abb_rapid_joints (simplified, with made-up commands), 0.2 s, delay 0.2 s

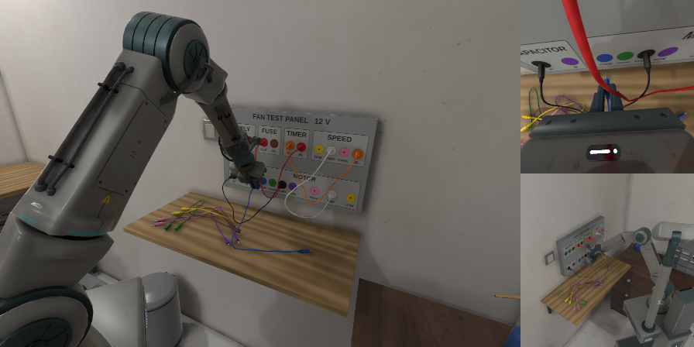R joints -23 32 23 101 136 -17 -141, 557 411 157, 46 37 -80, 62 -79 -1, 9. Torso joints 555. Base. Camera 212 -313 487, 42 84 -34, 90 -44 2
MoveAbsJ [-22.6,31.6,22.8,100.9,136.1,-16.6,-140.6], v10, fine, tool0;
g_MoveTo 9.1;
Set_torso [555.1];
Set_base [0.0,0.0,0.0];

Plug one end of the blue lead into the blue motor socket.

MoveAbsJ [-22.4,32.1,23.2,100.1,136.2,-17.0,-141.0], v20, fine, tool0;
g_MoveTo 0.3;
